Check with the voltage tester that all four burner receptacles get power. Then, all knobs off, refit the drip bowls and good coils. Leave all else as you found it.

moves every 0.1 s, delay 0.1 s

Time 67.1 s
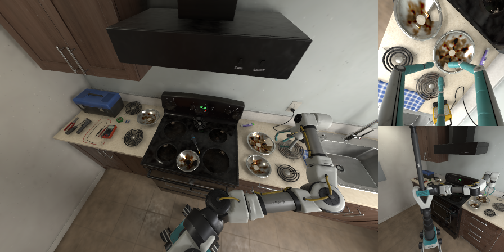C551 R662694371498598519518482597044t500471699i524514699m476514699e623638274 E458550

R480499514509495496500t500503499i496498499m504498499
R465500525516491493500t500509498i488493497m512493497
R453501533521488490500t500502500i498499500m503499500
R444502541526486487500t500498502i504502502m496502502
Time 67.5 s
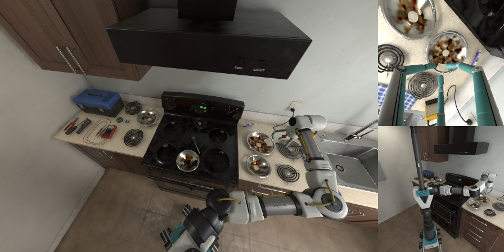C551 R655694377501595530510470595027t500478698i516509697m484509697e623640270 E458550

R439502545528486485500m493504502
R437503547529486484500e503533484
R436504548529486482500e503537493
R436505549528487481500e503541505
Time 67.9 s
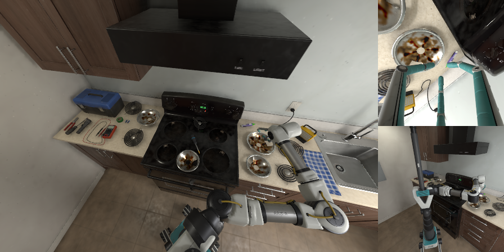C550 R637694395511580559487442581040t500474700i522513700m477513700e624648261 E458550

R436505549528488480500e502550515
R436504550528490479500e501562527
R436504550528491477500
R439504549526493477500e491571543
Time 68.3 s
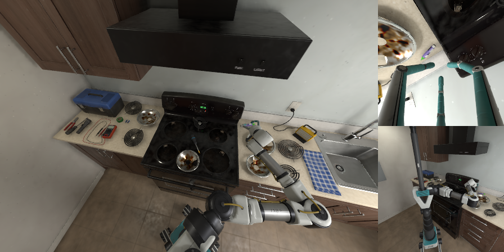C550 R619695411517557580465428559040t500474700i522513700m477513700e625664264 E458550

R445504547523495479500e487563546
R462503541517496485500e487545541
R480503533510498490500
R495503522
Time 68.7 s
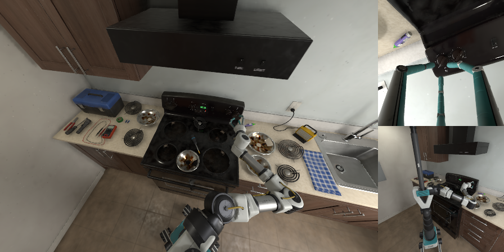C551 R600695430522527594442426535040t500474700i522513700m477513700e622685278 E458550

R500501513
hold
hold
R500499499
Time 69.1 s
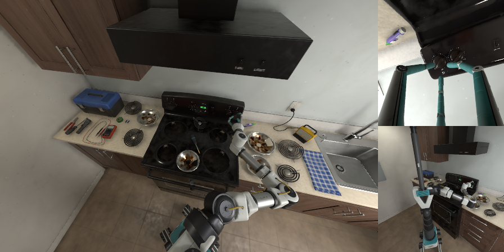C551 R599696435522524594440427533040t500474700i522513700m477513700e621687284 E458550

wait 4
R500498498
hold
hold
hold
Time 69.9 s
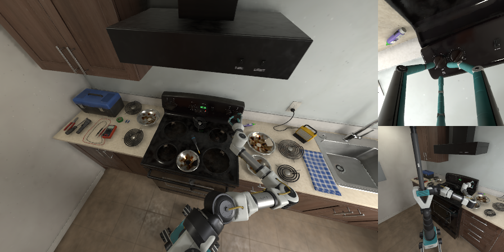C551 R600696435522524594440427533040t500474700i522513700m477513700e621687284 E458550

hold
R500500506501500500500
R502502513
R504504522
R505506525t500504500i497498500m503498500
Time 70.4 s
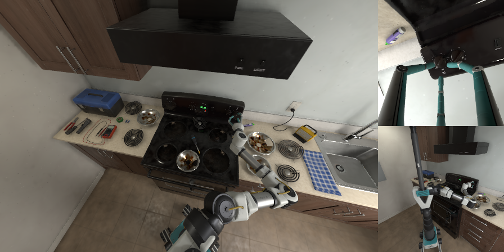C551 R600696437522524595440427532040t500474700i522513700m477513700e620687285 E458550

R505505524t500510500i492496500m508496500
R504504520t500506500i495497500m510494500
R502502512t500506500i495497500m505497500
Rt500503499i498499499m501499499
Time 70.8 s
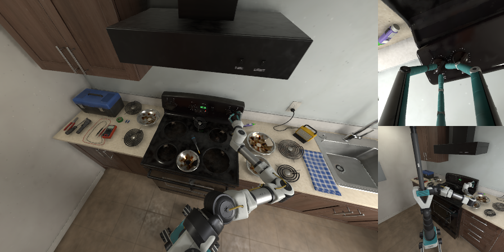C551 R602698444522524595440427532027t500481700i517510700m482510700e619687292 E458550

R499498500t500508498i492495498m506497498
R499498499500499497500t500501500i498499500m502499500
R499498499496494480500t500504499i496498499m504498499e503487502
R498499499491490461500t500499500i502501501m498501501
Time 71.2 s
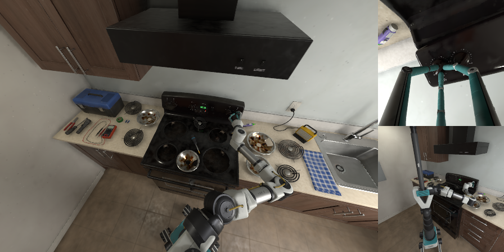C551 R602699447522524595440427532014t500486699i511507699m489507699e619687293 E458550

R498500498488486445500
R498501498487485439500m498501501e507452508
R499502498486485438500t500502500
R499501499487486443500i504497501
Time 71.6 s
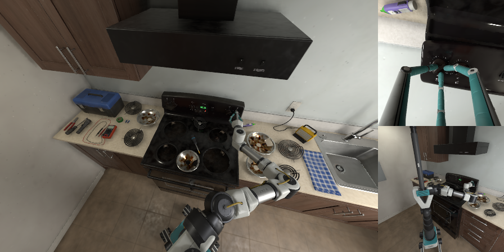C551 R602699447522523595408474527017t500484700i510510699m488507699e621674294 E458550

R499500499491490460500i504497500
R498499497t500499499i506498500m497501500e499490504
R496496489499499495500t500492499i511502500m493504500e502502494
R494494480501501503500t500488499i515505500m490506500e504504486
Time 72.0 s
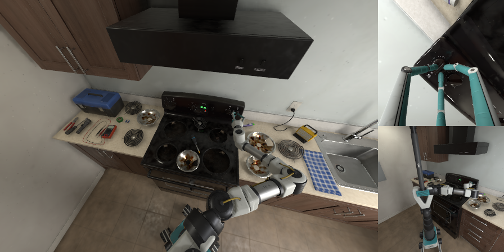C551 R602699446522524595405528515019t500484700i513508699m487508699e622662296 E458550

R489493481503504515500i512505500m493504500e502511489
R483494489506507528500t500497501i502503500e500519497
R476495500509510541500i497501500e495531508
R473497505511512549500i496500500e493537511
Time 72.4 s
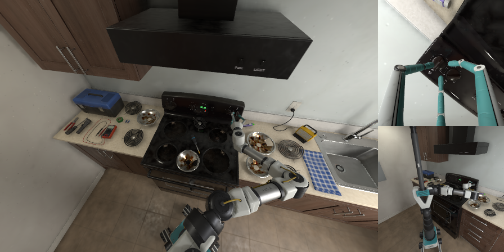C550 R599698441522524595403514519043t500472699i527513700m478513700e623665293 E458550

R472496506512513553500e491539513
R473497506512513552500e489538515
R476497507510511546500e488532516
R481498509508509537500t500504500i498499500m502499500e489524516
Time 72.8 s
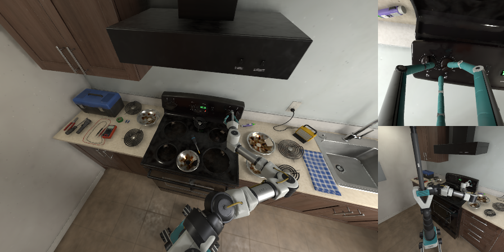C551 R590698443522524595417454530041t500473700i523513700m477513700e620678296 E458550

R491501514505506523500t500509500i493496500m507496500e491514516
R499503519t500503500i498499500m502499500
R501502516501501503500t500506498i493496498m507496498
R501501508t500504500i498499500m502499500
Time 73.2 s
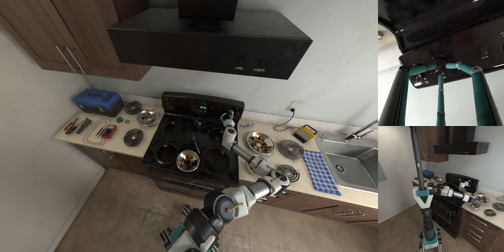C551 R586698448522524595440427532029t500480700i519511700m482510700e617684302 E458550

Rt500504500i497498500m503498500
R500498498499499497500t500502501i498499501m502499501
R499498498496495480500t500502500i497498500m503498500
R498499499491490460500t500505498i495497498m505497498e505475503
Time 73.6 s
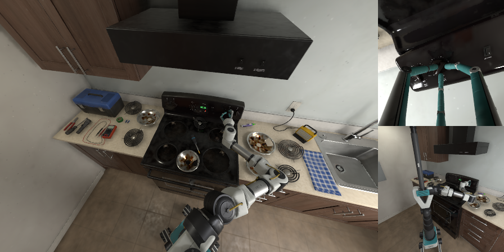C551 R586699450522524595440427532021t500484700i515509699m485508699e616684303 E458550

R498500498488486445500t500511497i489494496m511494496
R498500498486485439500t500501499i500499500m500500501
R499500498487485438500t500505499i497494499m502499500
R499500498488486443500t500510497i492491497m507496498e501472508
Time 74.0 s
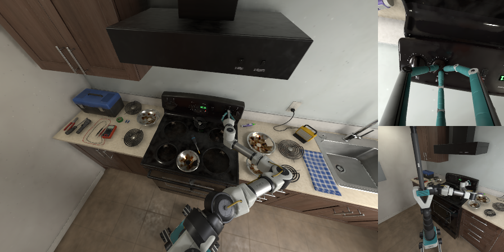C551 R586699450522524595408474528011t500486699i509509698m493505697e618673304 E458550

R499500499491490460500t500510497m508495496
R498498497t500506498i496496498m503498498
R496495487t500502499i502500500m499499500
R493492475t500499500i504501501m498501501
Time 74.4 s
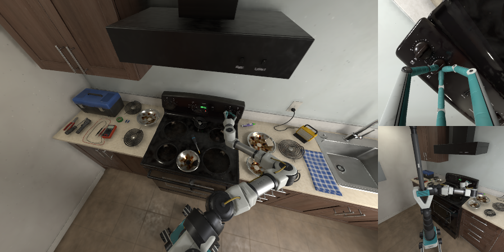C551 R586699450522524595405527515007t500486699i506507697m494504697e619665306 E458550

R492489466t500499500i505501501m497501501
R493489465t500495500i507503501m493504501
R495493476t500490500i511505501m488507501e506503485
Rt500490500i511505501m487507501e503504493
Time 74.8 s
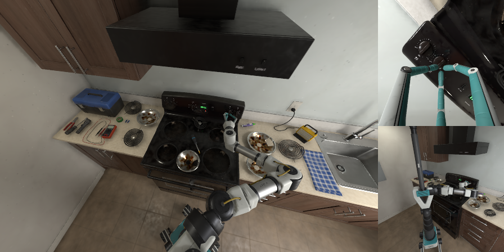C551 R584696441522524595405528515015t500484699i511509698m491506698e621663300 E458550

hold
Rm496502501
hold
R498498499i501500500
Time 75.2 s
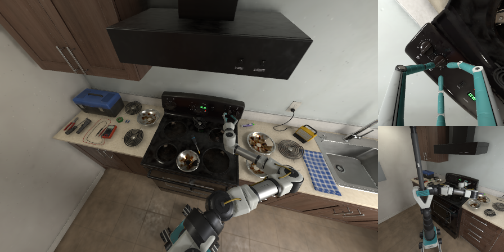C551 R583697438522524595405528515038t500474699i522513699m478513699e621665298 E458550

R487498502501500503500
R473498506502501506500
R452498511503503512500
R436497514503504516500
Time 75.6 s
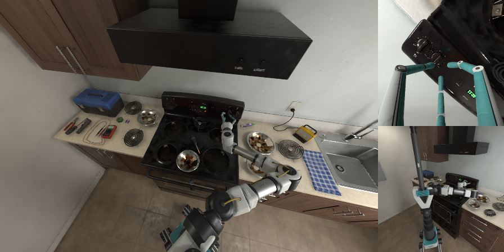C551 R578697440521523595404524516040t500474699i523513699m477513700e620666301 E458550

R422497514504505519500
R416497513504505520500
R413497510505506521500
R413496510505506521500
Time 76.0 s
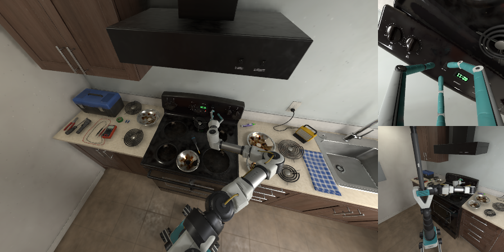C551 R552696445521524595402501522040t500474699i523513699m477513700e611665321 E458550

R414496510505506521500
R414496511504505521500
R415496512504505522500e431487554
R415496512505505522500e428487547
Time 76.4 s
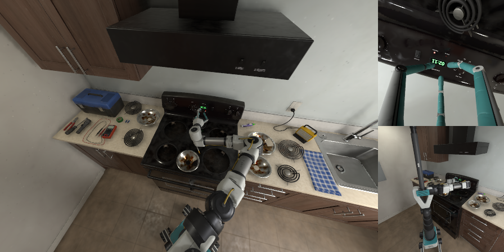C551 R526696449522523595406478527040t500474699i523513699m477513700e591662343 E458550

R415495513505505522500e425489541
R414496512505505521500e424495534
R414497512504505521500e422500528
R415497512504505521500e420502522
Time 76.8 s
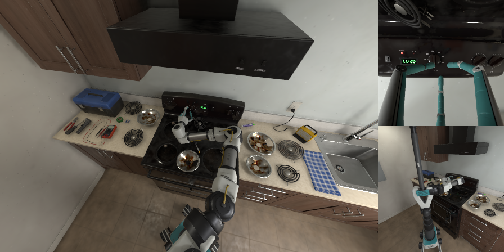C551 R493695455522523595419450531040t500474699i523513699m477513700e566658359 E458550

R417496512504505521500e422504515
R423497512504504520500e427507509
R443499516504503515500e443508504
R466502520503502510500
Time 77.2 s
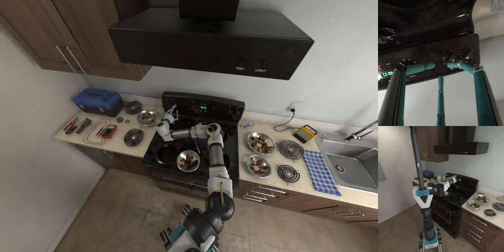C551 R469694459522524595433433533040t500474699i523513699m477513700e538659365 E458550

R487501519
R498501513
R501500506
hold
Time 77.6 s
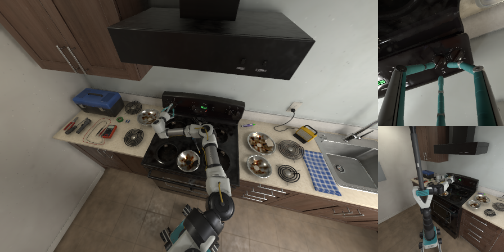C551 R461695466523523595440427532040t500474699i523513699m477513700e529661366 E458550

hold
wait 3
R500497498
hold
hold
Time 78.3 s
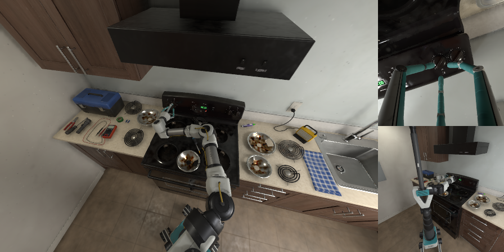C551 R461695467522523595440427532040t500474699i523513699m477513700e529661366 E458550

hold
R502500505
R504502512499500500500
R506504520
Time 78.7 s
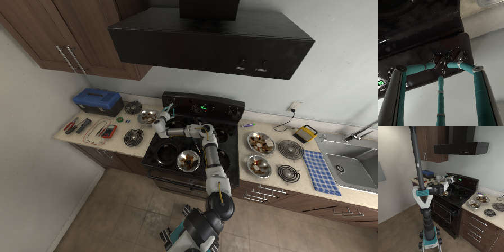C551 R461695468522523595440427532040t500474699i523513699m477513700e529661366 E458550

R506505524t500502500i498499500m503499500
R506505523t500507500i493496500m507496500
R505504519t500511500i490494500m509494500
R503502511t500503500i496497499m505497499
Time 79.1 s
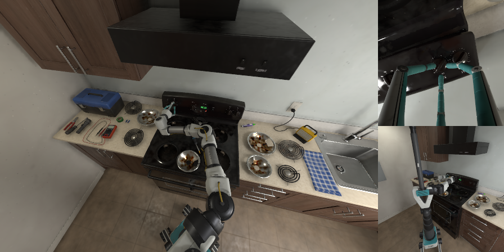C551 R463698476522524594440427533029t500480699i518511699m482510700e527662366 E458550

Rt500500501i500499500m501499500
R500498500t500499500i501500500m501500500
R500498499500499497500t500506498i493496498m507496498
R500498499496494480500t500502500i499500500m502499500e496492501
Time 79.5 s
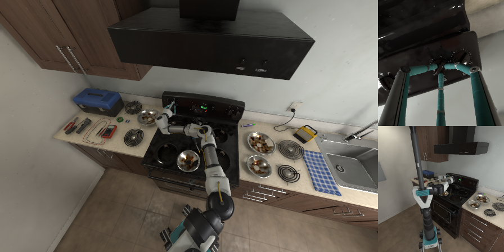C551 R464698478522524595440427533021t500482699i515508699m486508699e526663366 E458550

R499499498491490461500t500501500i499500500m502499500
R499499497488486445500t500506499i494496498m507496498
R499500497486485439500t500512496i486491495m514492494
R500501498486484439500t500513495i486489494m514492494e495492500
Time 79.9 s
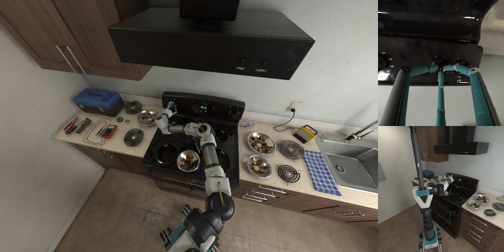C551 R463699478522524595411465529011t500485699i509510698m494504697e525659366 E458550

R500500497487485443500t500513496i492490496m510493496e498500500
R500499497491490460500t500509498i497494499m506494498
R499498496t500506499i499496500m504496499
R497496487499499495500t500502499i499499499m501498499
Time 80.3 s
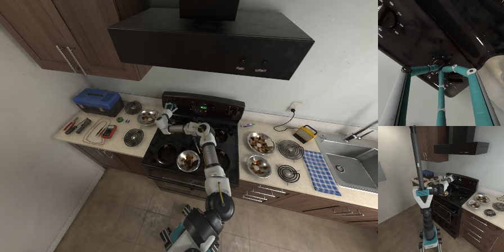C551 R463700478522524595405526515006t500487699i505507697m496504697e524658365 E458550

R494493479501500503500t500500499i500500499m500500499
R488492480504503515500t500499499i501501499m499501499
R483493489506507528500t500494501i506503501m492505501
R477496499509511541500t500488501i513505502m486508502
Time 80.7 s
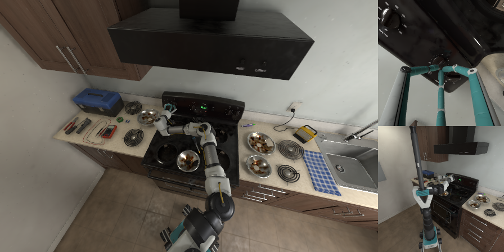C551 R461698473521524595404523515007t500486698i506508697m495504697e525657366 E458550

R474497504511513549500t500489501i514505502m486507502
R474496504512514553500t500494500m491505501e471522496
R475497505512514552500t500499500i505501501m495502501e470520494
R478497506510512546500e472517494
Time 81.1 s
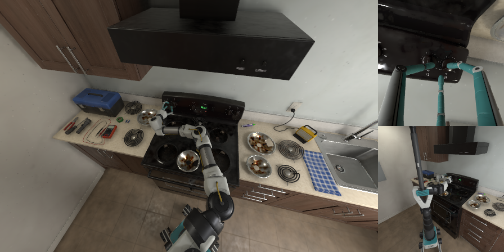C551 R453697474522524595409469529037t500474699i520513699m480512699e518664365 E458550

R483499508508509537500t500501501i499499501m501499501e474516495
R492500514506505523500t500507500i493496500m507496500e481512495
R500503518t500507500i494497500m506497500
R503502514t500505499i494496498m506497498
